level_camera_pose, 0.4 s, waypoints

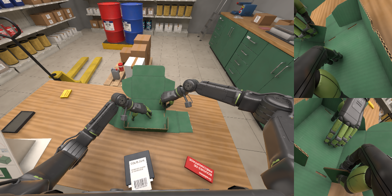R 122 544 412, 1 100 9, -99 0 11, 0, tips 16 40 123, 20 52 125, 6 53 125, -13 54 122, -28 50 109. L -37 597 358, 2 100 1, -99 2 -17, 96, tips 15 9 123, 21 -106 124, 4 -107 125, -13 -107 122, -28 -104 102. Base. Head -1 48. Camera 1412, 0 74 67, 100 0 0
R530636353501600509401500511000t500500500i500500500m500500500r500500500l500500500 L491649339502600501401502483096t500500500i500500500m500500500r500500500l500500500 B500500500 E500500

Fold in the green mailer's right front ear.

R528639348502595532402495521000t504532483i499480490m500490495r501494497l501499500 L490651339500600499402500483096t502499500i500501501m500505501
